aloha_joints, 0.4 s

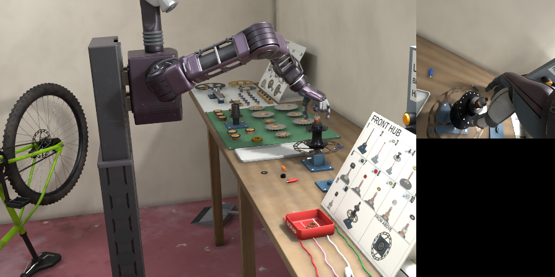R joints 117 24 -128 102 68 -64 108, 564 -85 178, 4 4 -100, 93 -37 2, 37, tips 13 6 104, 13 75 105, 6 37 62, -8 34 55, -18 33 50. Torso joints 662. Base. Camera -22 -1746 673, 12 94 -30, 99 -15 -6
[2.039, 0.418, -2.229, 1.787, 1.180, -1.114, 1.891, 0.46, 0.013, 0.006, 0.104, 0.013, 0.075, 0.105, 0.006, 0.037, 0.062, -0.008, 0.034, 0.055, -0.018, 0.033, 0.050, 0.662, 0.000, 0.000, 0.000]

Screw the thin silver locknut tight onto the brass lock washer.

[2.010, 0.576, -2.173, 1.812, 1.159, -0.992, 1.496, 0.14, 0.013, 0.023, 0.104, 0.013, 0.055, 0.105, 0.006, 0.037, 0.062, -0.008, 0.034, 0.055, -0.017, 0.033, 0.050, 0.662, 0.000, 0.000, 0.000]
